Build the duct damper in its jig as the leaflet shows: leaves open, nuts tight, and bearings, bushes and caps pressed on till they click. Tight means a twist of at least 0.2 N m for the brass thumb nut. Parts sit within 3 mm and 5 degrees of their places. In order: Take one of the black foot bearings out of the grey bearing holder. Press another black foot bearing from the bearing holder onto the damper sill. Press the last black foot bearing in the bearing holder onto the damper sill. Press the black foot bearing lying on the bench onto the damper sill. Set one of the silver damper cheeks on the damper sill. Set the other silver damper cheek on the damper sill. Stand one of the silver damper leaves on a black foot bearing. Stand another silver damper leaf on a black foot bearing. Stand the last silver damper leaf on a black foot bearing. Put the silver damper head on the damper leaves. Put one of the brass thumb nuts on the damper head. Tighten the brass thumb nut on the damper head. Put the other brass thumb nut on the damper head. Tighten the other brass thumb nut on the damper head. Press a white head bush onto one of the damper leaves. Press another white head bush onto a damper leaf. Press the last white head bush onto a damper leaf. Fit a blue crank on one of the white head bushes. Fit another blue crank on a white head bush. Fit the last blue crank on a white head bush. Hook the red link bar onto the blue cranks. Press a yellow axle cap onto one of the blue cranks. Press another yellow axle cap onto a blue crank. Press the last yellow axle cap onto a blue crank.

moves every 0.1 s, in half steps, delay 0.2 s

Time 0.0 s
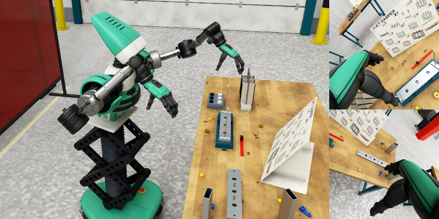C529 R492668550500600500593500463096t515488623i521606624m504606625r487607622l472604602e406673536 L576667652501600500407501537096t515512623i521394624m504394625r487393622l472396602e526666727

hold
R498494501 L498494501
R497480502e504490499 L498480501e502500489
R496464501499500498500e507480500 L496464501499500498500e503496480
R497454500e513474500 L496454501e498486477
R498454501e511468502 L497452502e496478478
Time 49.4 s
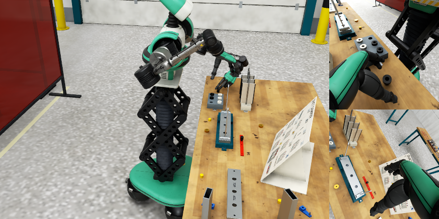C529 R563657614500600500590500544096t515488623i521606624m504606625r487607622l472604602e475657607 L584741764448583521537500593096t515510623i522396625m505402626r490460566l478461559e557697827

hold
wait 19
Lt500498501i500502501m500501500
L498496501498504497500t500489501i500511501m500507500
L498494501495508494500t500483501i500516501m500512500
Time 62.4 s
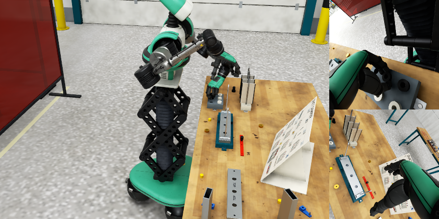C529 R563657614500600500590500544096t515488623i521606624m504606625r487607622l472604602e475657608 L568743727500600500575500566021t515472625i524437626m506436626r490460566l479461559e562699818

Lt501491498i499505498m500503498r500500498l500499498
Lt501486497i499506498m500504498r500500497l501500497
Lm500504498l501499497
Li499507498m500505498r500500497l501499497
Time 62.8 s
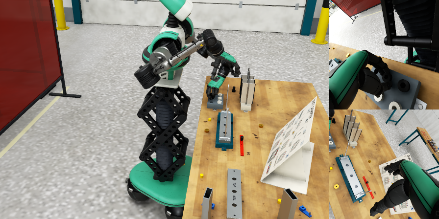C529 R563657614500600500590500544096t515488623i521606624m504606625r487607622l472604602e475657608 L568743726500600500575500566019t515472625i524438626m506437625r490459564l478461558e562699818

Lr500500497
Ll500500498
Li498507498m499506498r500500497l500500498
hold
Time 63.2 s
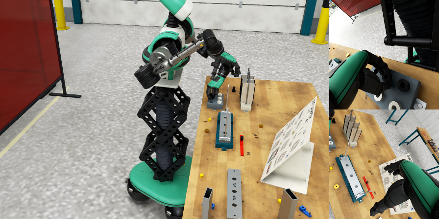C529 R563657614500600500590500544096t515488623i521606624m504606625r487607622l472604602e475657608 L568743727500600500575500566018t515471625i525439626m507437625r490460561l479460555e562699818

Lr499499497l500499498
L500498500
hold
Lm500505498r500499499l500499499
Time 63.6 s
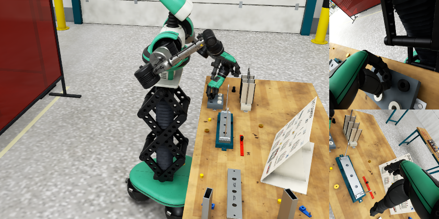C529 R563657614500600500590500544096t515488623i521606624m504606625r487607622l472604602e475657608 L568743727500600500575500566018t515471625i524439626m506438625r490459557l479459552e562699818

hold
hold
L500496500
L500492500
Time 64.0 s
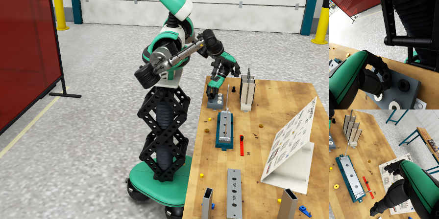C529 R563657614500600500590500544096t515488623i521606624m504606625r487607622l472604602e475657608 L568742727500600500575500566018t515471625i524439626m506437625r490458556l478458551e562699818

L500488500
L500486500
L500486500
L501490502
